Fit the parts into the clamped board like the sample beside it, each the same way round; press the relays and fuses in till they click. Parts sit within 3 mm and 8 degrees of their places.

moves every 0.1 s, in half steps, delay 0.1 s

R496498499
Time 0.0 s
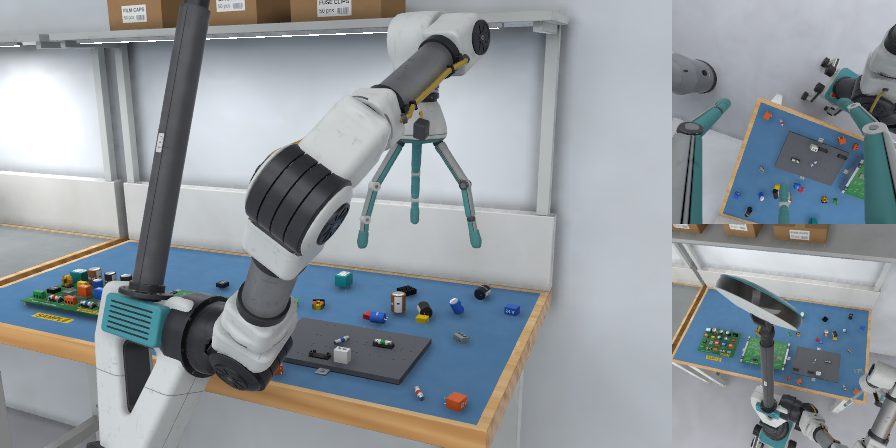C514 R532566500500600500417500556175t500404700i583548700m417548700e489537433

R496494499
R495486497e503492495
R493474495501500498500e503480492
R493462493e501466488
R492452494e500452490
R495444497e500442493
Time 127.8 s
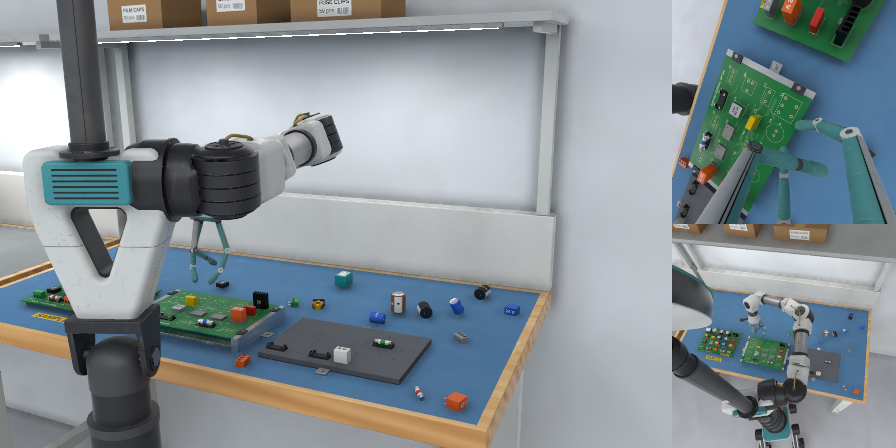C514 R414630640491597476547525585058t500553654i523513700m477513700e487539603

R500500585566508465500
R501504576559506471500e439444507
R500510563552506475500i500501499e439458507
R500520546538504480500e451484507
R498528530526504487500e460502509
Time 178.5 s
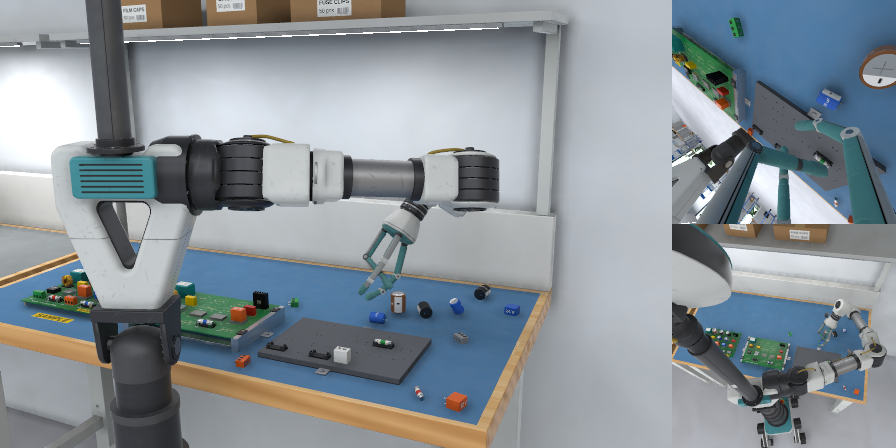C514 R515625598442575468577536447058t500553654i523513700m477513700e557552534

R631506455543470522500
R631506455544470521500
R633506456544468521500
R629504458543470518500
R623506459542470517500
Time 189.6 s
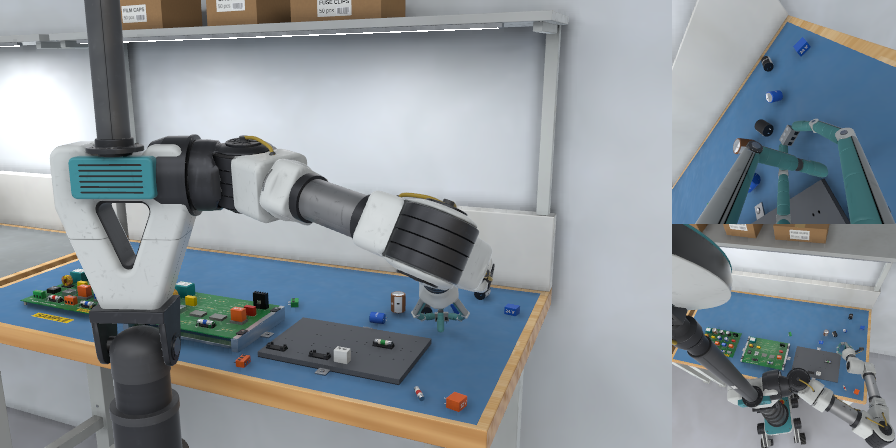C514 R556636592516562577490579439052t500553654i520509701m481510701e529557455

hold
hold
R494498501
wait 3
R492504504
R491510503
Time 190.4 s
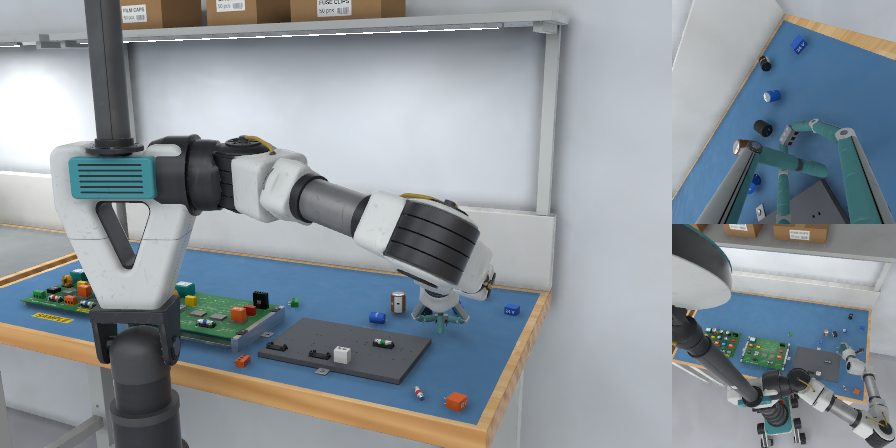C514 R557637592516561577488579440052t500553654i520509701m481510701e530557456

R489514505
R489514505
R492512504
R493510503
R495506504
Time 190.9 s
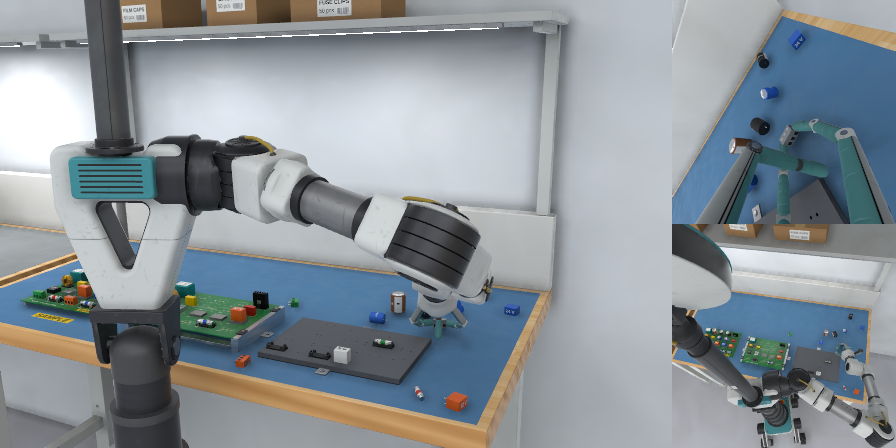C514 R556640592516561577488579440052t500553654i520509701m481510701e530558456

hold
R495500504
hold
hold
hold
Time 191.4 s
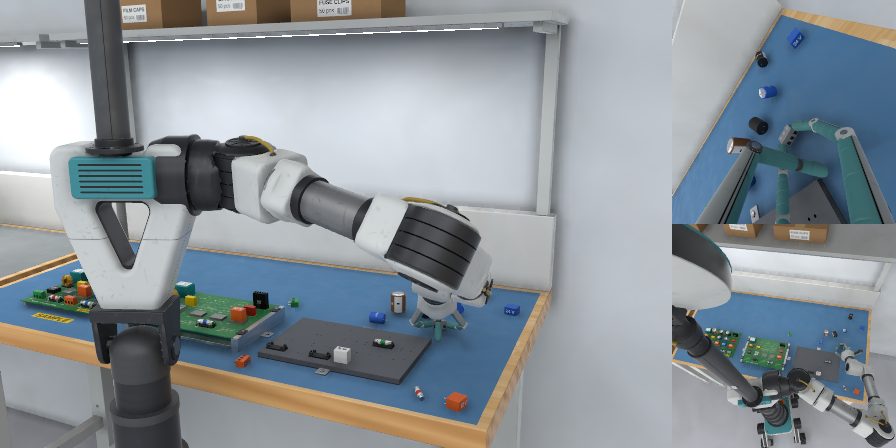C514 R556641592516561577488579440051t500553654i520508701m481508701e530559457

hold
R495500504
hold
R494502501
R494502498
R492502497
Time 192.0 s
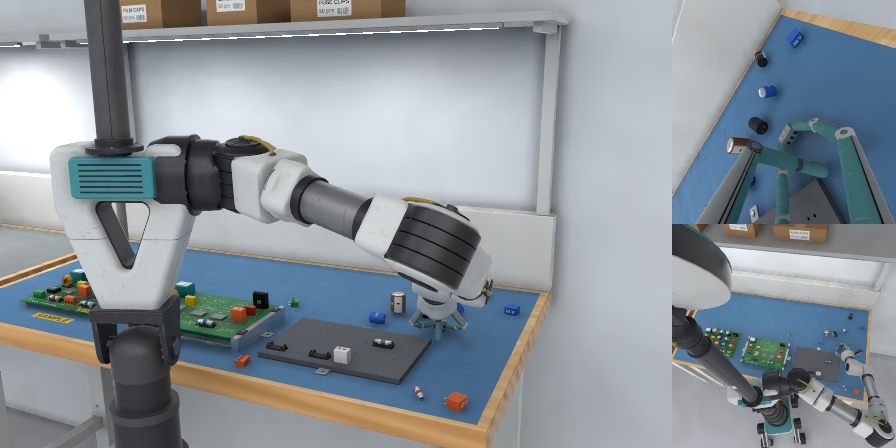C514 R556641592516561577488579440051t500553654i520508701m482508701e530558456

R493500495
R493502495
R492500497497500501500
R493498503485500504500
R495494511471500507500
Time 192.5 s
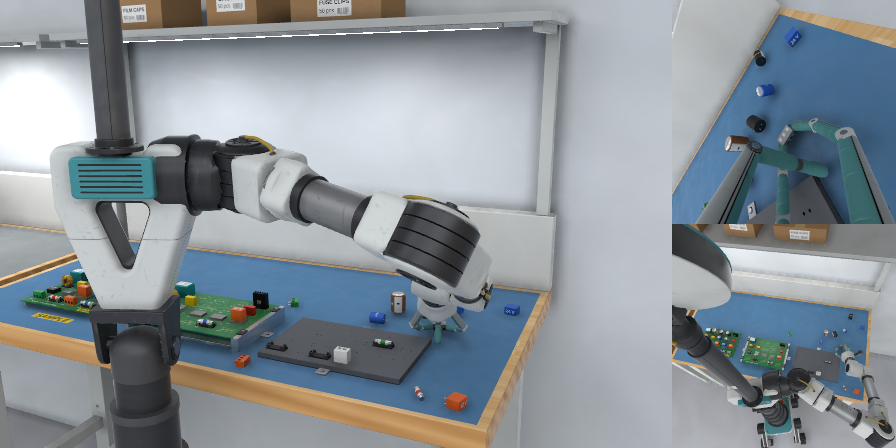C514 R555642591516562577488579439051t500553654i520509701m481509701e530557456

R499492516460502509500
R501492516455502508500
R503492514453502509500
R501492513453500509500
R500494514453500509500
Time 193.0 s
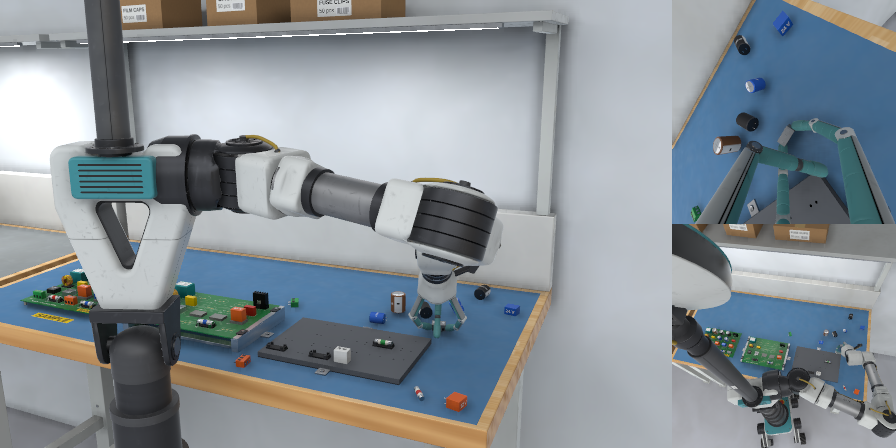C514 R555642591512580559484560422051t500553654i520509701m481509701e539552466

R500496514454500510500
R500496514454500510500
R500496514454500510500
R500496514453500509500
R500498514453500509500
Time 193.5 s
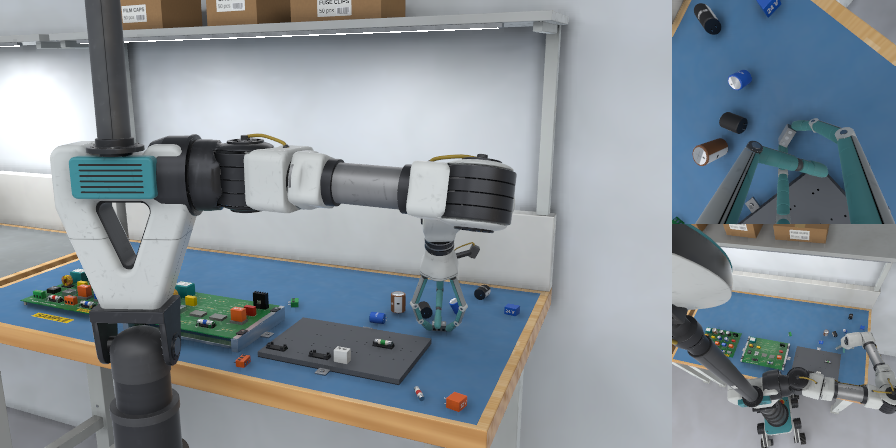C514 R555643592505596529481529406051t500553654i520509701m481509701e550547486

R500500514454500507500
R498500513455500508500
R499502512455500508500
R499502512454500510500
R499502512454500510500
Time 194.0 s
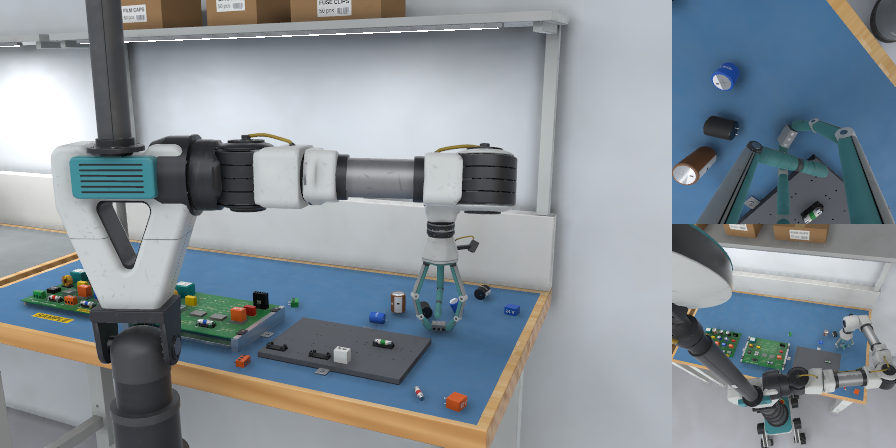C514 R555644593499600496480496402051t500553654i520509701m481509701e557547510

R499502512455500508500
R498500506469500506500
R498498503
R498490496
R498478496
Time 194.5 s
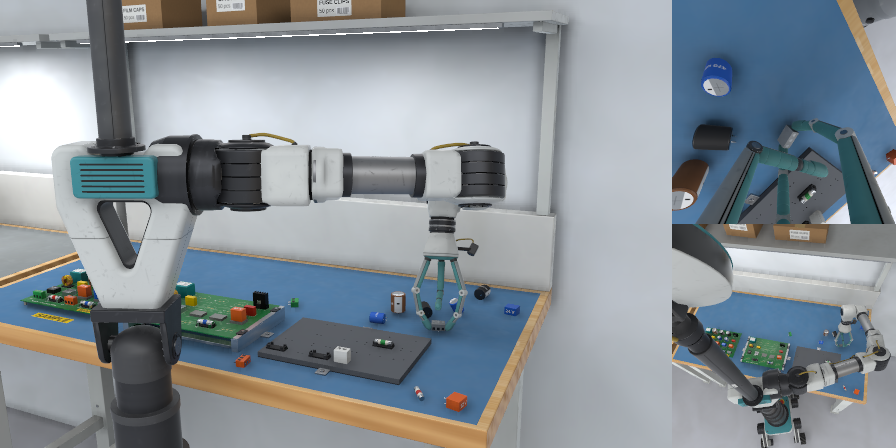C514 R555644594493595470481469407051t500553654i520509701m481509701e557549530

R497464498
R498454499
R498462499
hold
hold
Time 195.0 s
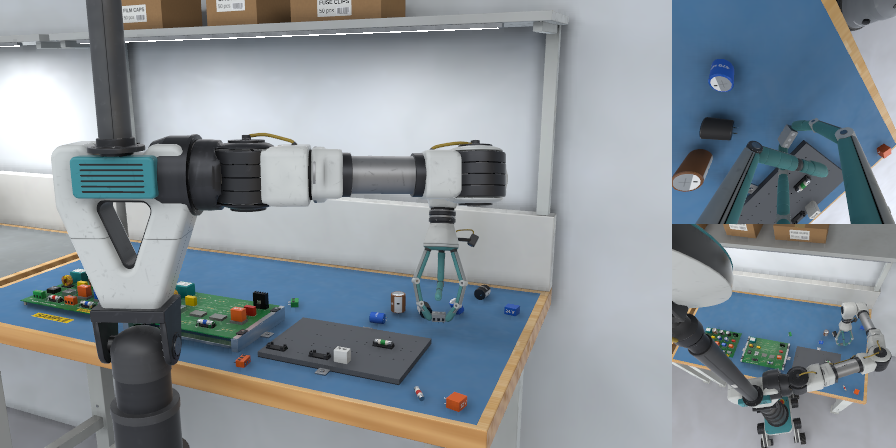C514 R555638593494595470481469407051t500553654i520509701m481509701e558548528

hold
hold
hold
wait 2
R462494495498502499500
R424492494498504499500
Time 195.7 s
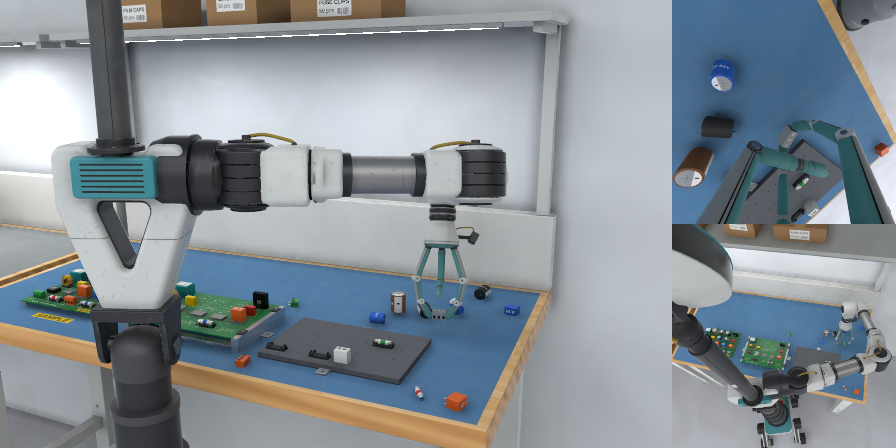C514 R555637593493595469481469407051t500553654i520509701m481509701e558548528

R386488492497506501500
R367486488497508501500
R355486487496510502500
R351486487496510502500
R351486487496510502500e498498535
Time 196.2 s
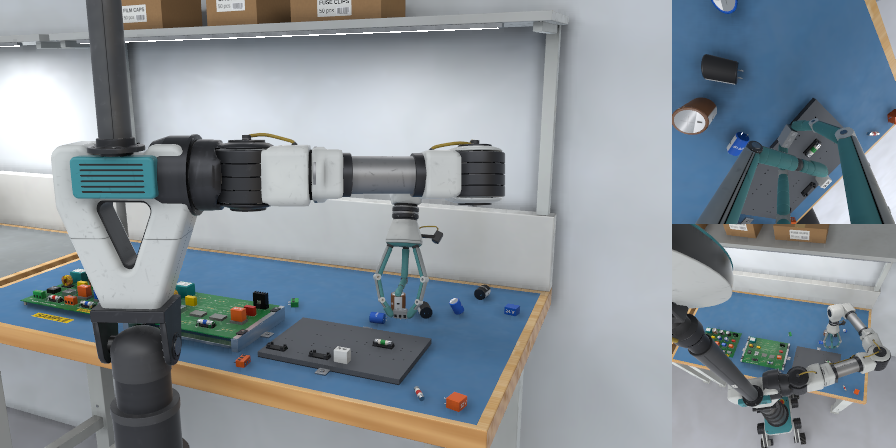C514 R531635592492594468476467409051t500553654i520509701m481509701e558548530

R351486487496508502500e496496544
R351486487496508502500
R351486487496508502500
R352486485496510502500
R351486487496510502500
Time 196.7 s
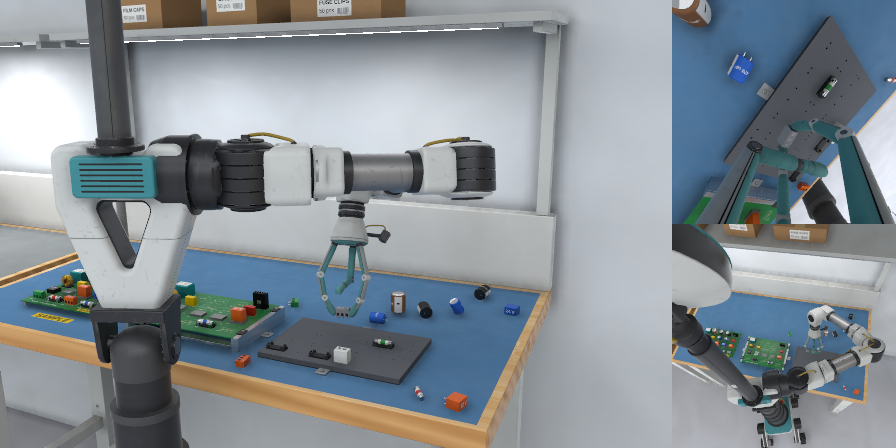C514 R500633589490593466471464411051t500553654i520509701m481509701e556548540

R351486487496510502500e475506585
R351486487496510502500e469502593
R351486487496508502500e463502599
R352488485496508502500e457506601
R354488486496508502500e447510604
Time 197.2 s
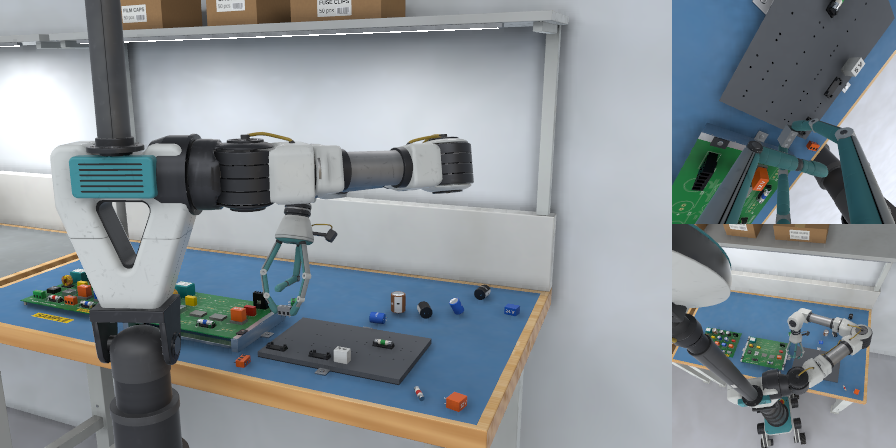C514 R468631586487592464466462414051t500553654i520509701m481509701e550549560

R360492488496510502500e439512602
R379500489496508502500e442514587
R400510489496506502500
R435524492
R465532495
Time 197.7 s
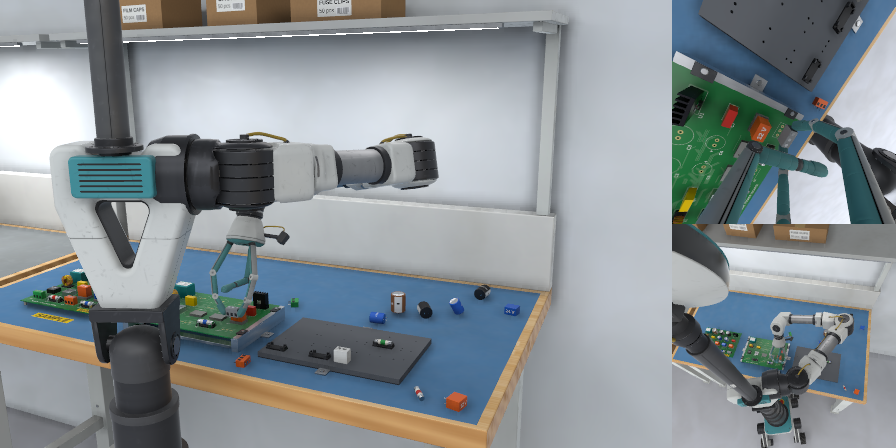C514 R442631584485591462461459417051t500553654i520509701m481509701e537551582

R487526498
R497514498502502501500
hold
hold
hold
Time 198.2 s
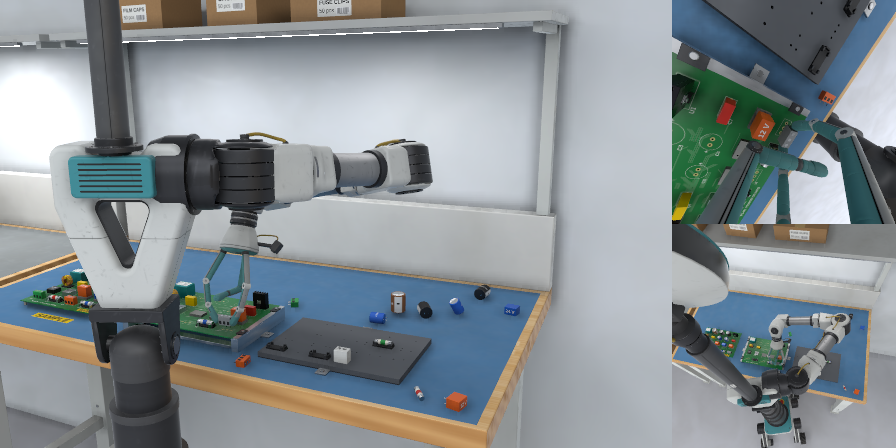C514 R440635584484591462461459418051t500553654i520509701m481509701e535554585

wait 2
R499500497
R501502496497498501500
hold
R499504497
hold
R497504498
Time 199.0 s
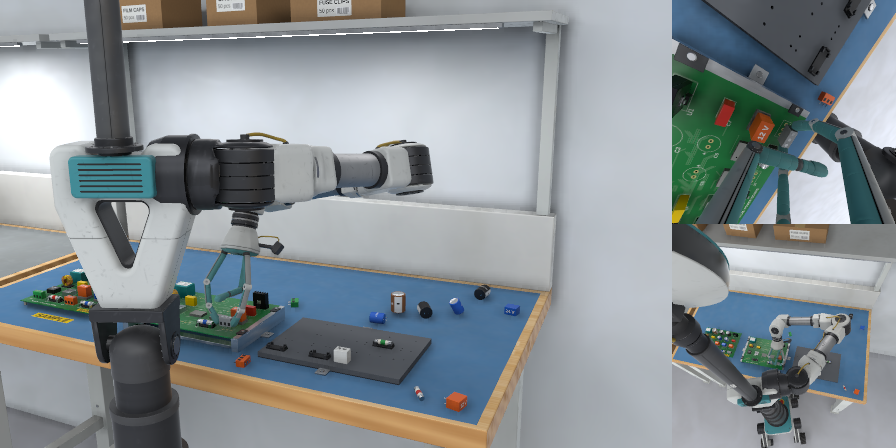C514 R440635584484591461462458418051t500553654i520509701m481509701e535555585

R495504497
R495506497
R495506497
R497504498
hold
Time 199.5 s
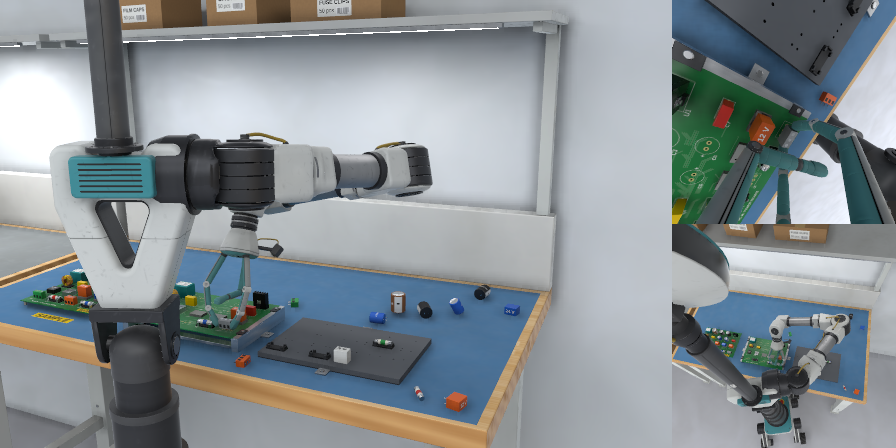C514 R440637583484591461462458418051t500553654i520509701m481509701e534555585

R498500499
hold
hold
hold
hold
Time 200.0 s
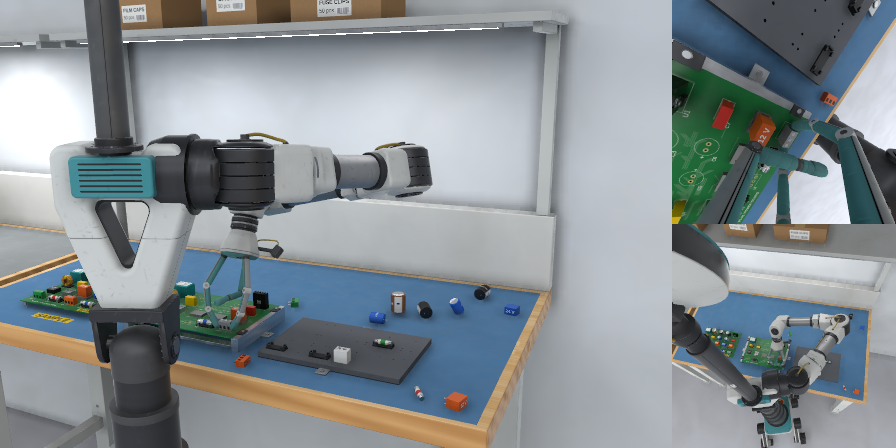C514 R440637583484591461462458418051t500553654i520509701m481509701e534556585

hold
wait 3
R498500496
hold
hold
hold
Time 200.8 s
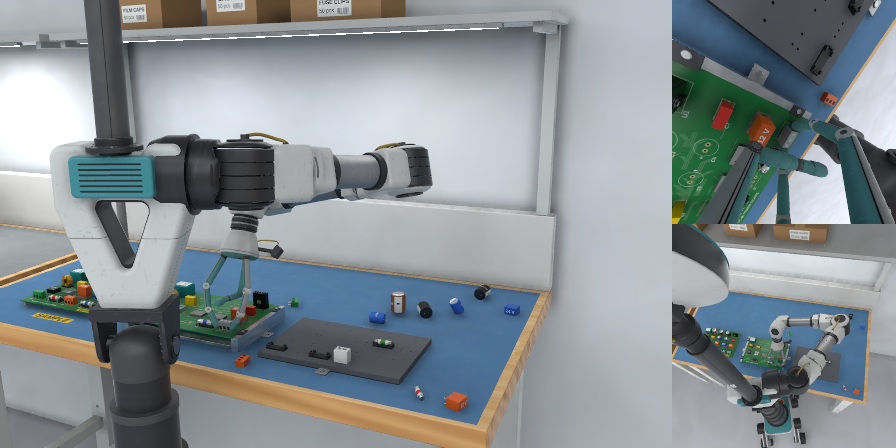C514 R440637583484591461462458418051t500553654i520509701m481509701e534556585

hold
hold
R498502499
R498504499
hold
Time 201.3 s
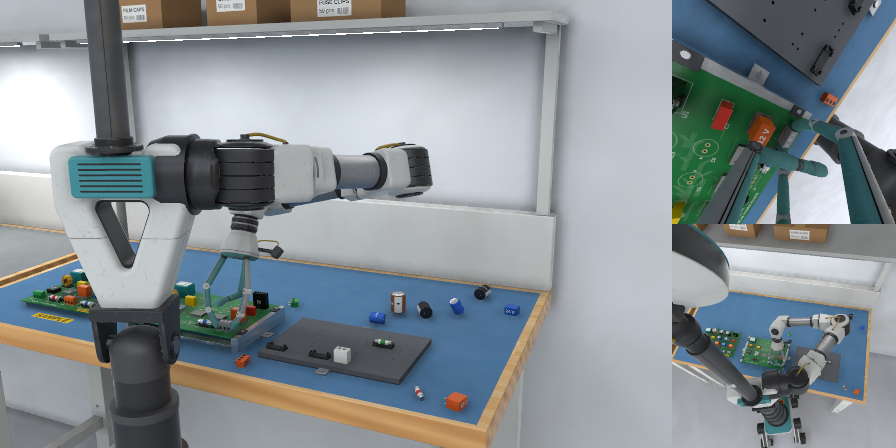C514 R440638583484591461462458418051t500553654i520509701m481509701e534556585

R497502498
hold
hold
hold
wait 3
Ri504502500m494504500
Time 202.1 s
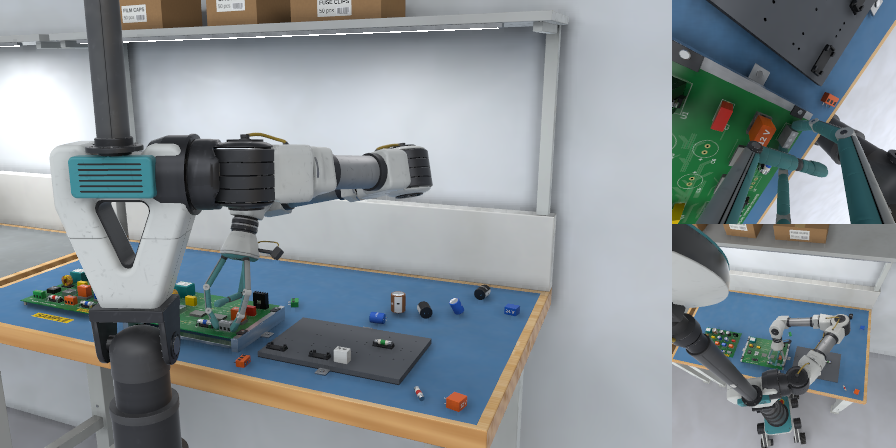C514 R440638583484591461462458418051t500553654i520509701m481509701e534556585

Ri505503500
Ri506504500m494503500
Ri502502499m498501499
Ri499501499m501500499
Ri498500499
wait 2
